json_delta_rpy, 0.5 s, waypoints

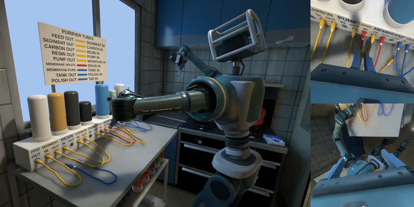R 451 -70 437, -32 65 -69, 35 -60 -72, 110. L 522 393 103, 44 22 -87, 45 -89 0, 12. Base. Camera -293 778 431, 74 -64 -22, -65 -76 4

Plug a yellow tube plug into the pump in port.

{"right": {"position": {"x": 0.0, "y": 0.2, "z": -0.1}}, "left": {"position": {"x": -8.8, "y": 88.3, "z": -47.5}, "rotation": {"roll": -0.1, "pitch": 0.1, "yaw": -2.5}, "grip": 0.00}}
